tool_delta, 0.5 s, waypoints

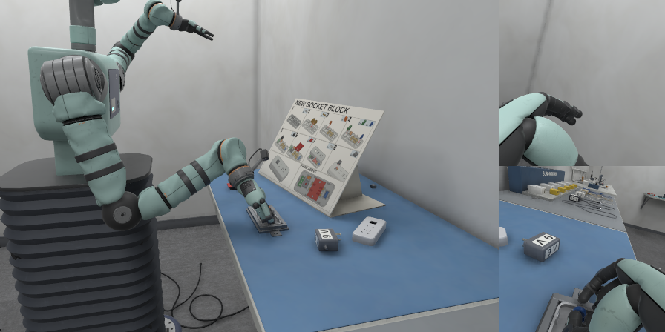R 54 353 754, 53 85 2, 4 0 -100, 6, tips 15 26 90, 15 52 92, 6 37 56. L -160 -125 1422, 90 42 -14, -12 -7 -99, 81, tips 13 10 103, 18 -89 104, 3 -89 105. Base. Camera 373, 0 28 96, 100 1 0

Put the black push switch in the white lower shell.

R505500492499500500501t499501500i500500500m500500505 L500500500 B500500500
